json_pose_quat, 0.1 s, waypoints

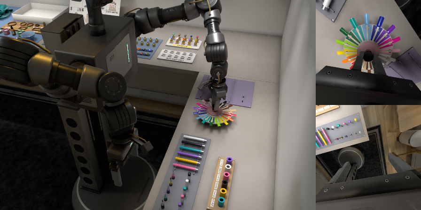R 368 -462 284, 0 0 -100, 0 -100 0, 110. L 524 157 80, 0 0 -100, -52 86 0, 27. Base. Camera 692 -995 1023, -29 72 -63, 94 34 -3
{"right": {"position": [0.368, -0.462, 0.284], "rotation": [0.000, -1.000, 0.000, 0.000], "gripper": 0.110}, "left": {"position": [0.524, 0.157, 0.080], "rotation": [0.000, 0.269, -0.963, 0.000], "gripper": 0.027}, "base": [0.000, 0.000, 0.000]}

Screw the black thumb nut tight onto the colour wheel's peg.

{"right": {"position": [0.369, -0.461, 0.284]}, "left": {"position": [0.524, 0.158, 0.079], "rotation": [0.001, 0.274, -0.962, 0.002], "gripper": 0.035}}
